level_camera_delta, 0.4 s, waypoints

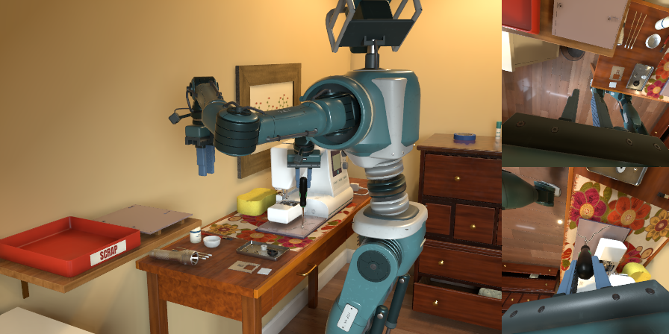R 174 428 1703, 2 97 26, -100 0 8, 25. L -119 284 1292, 0 100 0, 51 0 86, 23. Base. Camera 1382, 0 21 98, 100 2 0

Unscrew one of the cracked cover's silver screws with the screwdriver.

R500498499500500500475 L500500501 B500500500
